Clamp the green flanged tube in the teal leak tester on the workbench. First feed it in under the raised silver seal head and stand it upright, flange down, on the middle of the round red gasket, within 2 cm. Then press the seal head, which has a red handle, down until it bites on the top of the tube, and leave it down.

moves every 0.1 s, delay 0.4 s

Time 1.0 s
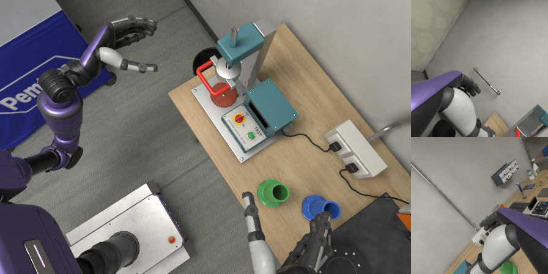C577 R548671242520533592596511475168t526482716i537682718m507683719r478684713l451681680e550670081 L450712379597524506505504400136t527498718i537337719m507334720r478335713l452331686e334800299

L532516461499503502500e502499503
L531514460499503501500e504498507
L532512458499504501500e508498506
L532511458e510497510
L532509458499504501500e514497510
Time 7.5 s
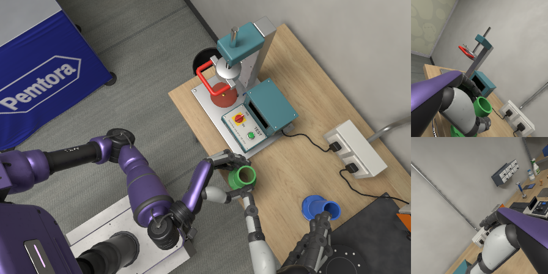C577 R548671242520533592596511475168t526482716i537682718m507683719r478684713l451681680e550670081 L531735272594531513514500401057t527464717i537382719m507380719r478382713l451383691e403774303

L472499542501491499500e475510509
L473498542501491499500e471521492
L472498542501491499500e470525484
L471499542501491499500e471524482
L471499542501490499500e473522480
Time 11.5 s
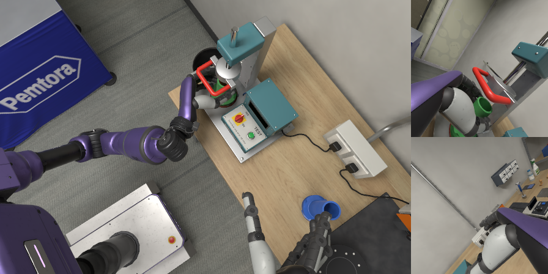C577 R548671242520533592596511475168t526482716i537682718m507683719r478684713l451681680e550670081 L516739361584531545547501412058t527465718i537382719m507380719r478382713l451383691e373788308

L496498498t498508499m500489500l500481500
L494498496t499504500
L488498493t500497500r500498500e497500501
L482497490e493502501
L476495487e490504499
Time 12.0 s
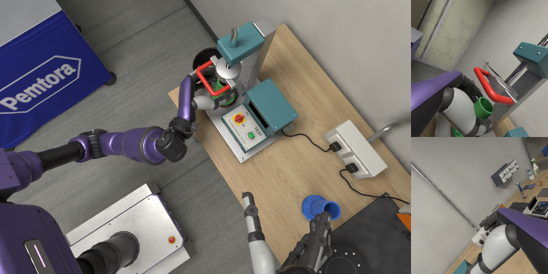C577 R548671242520533592596511475168t526482716i537682718m507683719r478684713l451681680e550670081 L515740360584531545547501412077t527473718i537370719m507370719r478369713l451369691e373789307

L473494485e488505498
L478496488e491504498
L486497493
L494499497
Lt500499500
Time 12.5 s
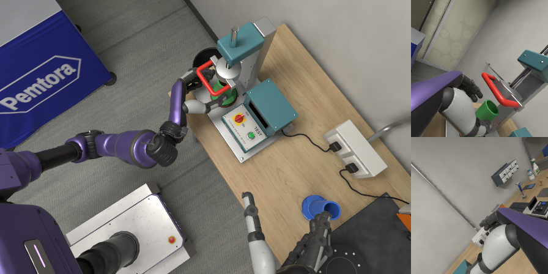C577 R548671242520533592596511475168t526482716i537682718m507683719r478684713l451681680e550670081 L505739355584531544547500412081t527472718i537366719m507365719r478364713l451360691e368791307

hold
hold
L495497495502502503500t500496500i500504500m500504500r500504500l500504500
L491495491504504506500t500495500i500505500m500505500r500505500l500505500
L486493487506506509500i500505500m500505500r500505500l500505500
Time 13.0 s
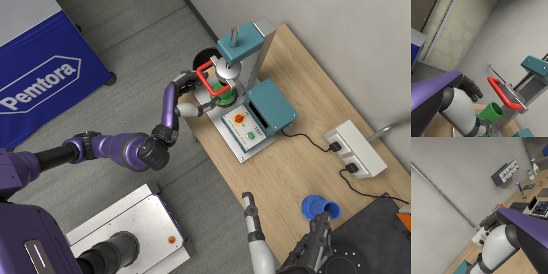C577 R548671242520533592596511475168t526482716i537682718m507683719r478684713l451681680e550670081 L500738353584531545547501412080t527471718i537366719m507365719r478364713l451360691e364793306

L483491484508507511500t499496500i500505500m500505500r500505500l500505500e487493521
L482490483510508512500t499496500i500505500m500505500r500505500l500505500e487491524
L482490483510508513500i500505500m500505500r500505500l501505500e488490523
L483488483509508513500t500496500i500505500m500505500r500505500l501505500e491488523
L484484484509509513500t500496500i500505500m500505500r500505500l500505500e495486524
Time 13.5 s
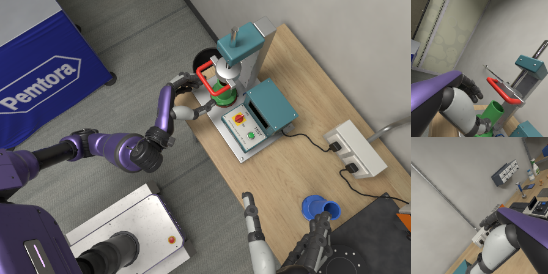C577 R548671242520533592596511475168t526482716i537682718m507683719r478684713l451681680e550670081 L496736348583537541540512409070t527467718i537371719m507370719r478369713l451366691e360792309

L486481486509509513500t500496500i500505500m500505500r500505500l500505500e500484525
L489478489509508513500t500496500i500505500m500505500r500505500l500505500e505481525
L493474491509509513500t500496500i500505500m500505500r500505500l500505500e510477526
L495471494509509513500t500495500i500505500m500505500r500505500l500505500e514475527
L498470497509509513500t500495500i500505500m500505500r500505500l500505500e516473527
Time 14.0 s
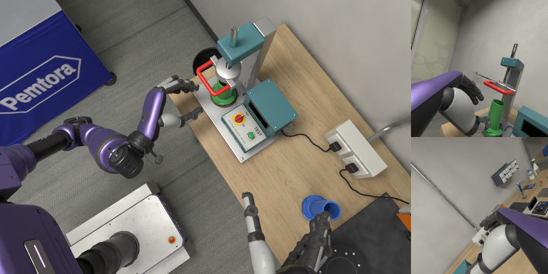C577 R548671242520533592596511475168t526482716i537682718m507683719r478684713l451681680e550670081 L486731339578550538520537409056t526461718i537379719m507379719r478378713l452374691e354786322

L500469499509509513500t500495500i500505500m500505500r500505500l500505500e516470526
L501469499509508513500t500495500i500505500m500505500r500505500l500505500e516469525
L501469499509508512500t500495500i500505500m500505500r500505500l500505500e515468524
L503470501509508512500t500495500i500505500m500505500r500505500l500505500
L506471502509509512500t500495500i500505500m500505500r500505500l500505500
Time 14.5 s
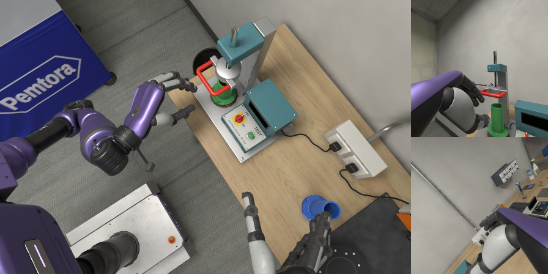C577 R548671242521533592596511475168t526482716i537682718m507683719r478684713l451681680e550670082 L483719336571561537498554416042t526455718i537387719m507386719r478385713l452381691e360774336

L511474505509509512500t500495500i500505500m500505500r500505500l500505500
L515479508510508512500t500495500i500505500m500505500r500505500l500505500
L519486511510508511500t500495500i500505500m500505500r500505500l500505500e499476517
L521494512509508510500t500495500i500506500m500505500r500505500l500505500e493483515
L517503511506507507500t500495500i500506500m500505500r500505500l500505500e489493509
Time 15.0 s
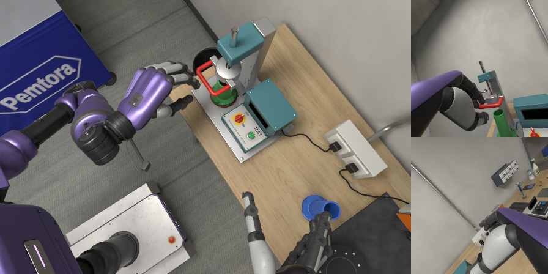C577 R548671242521533592596511475168t526482716i537682718m507683719r478684713l451681680e550670082 L485703337558572538467564430025t526446718i537396720m507395719r478394713l452391691e370755349

L512510507504505503500t500495500i500506500m500505500r500505500l500505500
L506516503502503500500t500495500i500506500m500505500r500505500l500506500
L501521500t499495500m500505500r500505500l501505500
L499523500t499495500
L499523500t500495500
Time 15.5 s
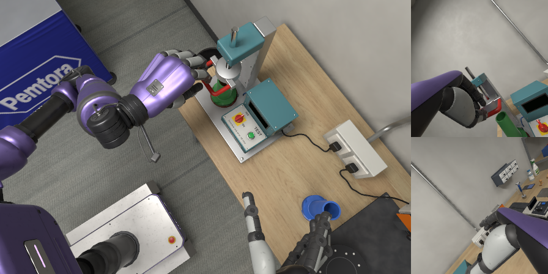C577 R548671242521533592596511475168t526482716i537682718m507683719r478684713l451681680e550670082 L495701343545578544444563446009t527438718i537404720m507403719r478402713l451399691e374741357

L500527500t500499499i500502499m500502499r500503500l500503500e482516496
L501529500499500500500t501495498i499505498m500505497r500504500l500504500e484514496
L501525500
L500518500
L500511500i500502499r500497500l500496500
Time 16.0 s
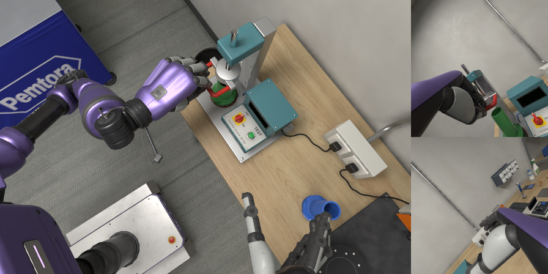C577 R548671242520533592596511475168t526482716i537682718m507683719r478684713l451681680e550670081 L495711344547576544444565448000t526431718i537408720m507404721r478408713l452405691e366747357

L499507499t500495499i500503499l500496500
L499504499
Lt501496499i500505499r500503500l500503500
Lt501498499i500504499
hold
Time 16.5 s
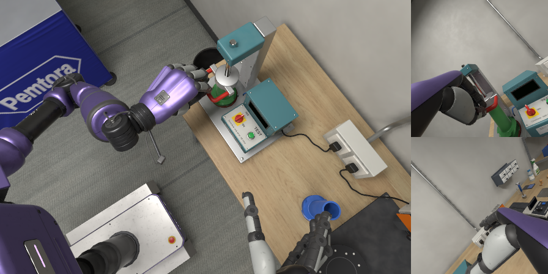C577 R548671242520533592596511475168t526482716i537682718m507683719r478684713l451681680e550670081 L496721344547576544444564448000t526429717i537409719m507409718r478410713l452406691e359752355

L499500499t501499499m500500501r499500500
L496494496t500508501i500491501m500490502r499488501l497489502
L491486492t500526502i501473502m500471502r499466503l497475502
L485474487t500536501i500458500m500464500r500460502l499460500e515491502
L481465482t500533500i499468499m500476499r502474499l502467499e522486503
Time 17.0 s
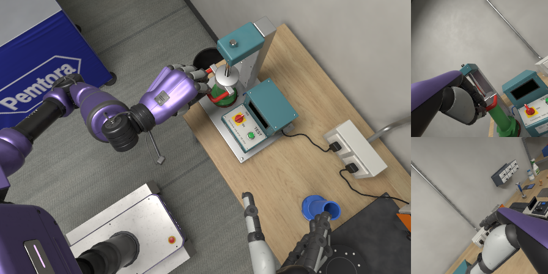C577 R548671242520533592596511475168t526482716i537682718m507683719r478684713l451681680e550670081 L496721344547576544444564448000t526430717i537410720m507408718r478412713l452408691e358753355

L480462480t500518499i499481498m500484499r501488497l502481498e528483501
L480463480r500492498l502492499e531482500
L482466482t500501500e530481500
L484470484
L488477489
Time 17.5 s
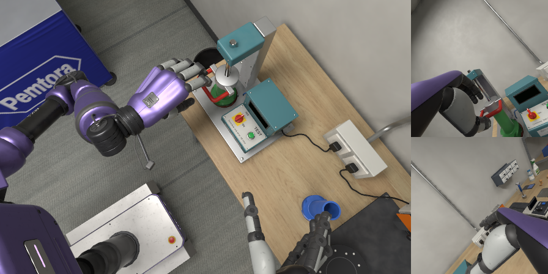C577 R548671242520533592596511475168t526482716i537682718m507683719r478684713l451681680e550670081 L489710337549576543445565448072t526468718i537369720m507372719r478371714l451365692e363749356

L493485493
L497493496
hold
hold
hold
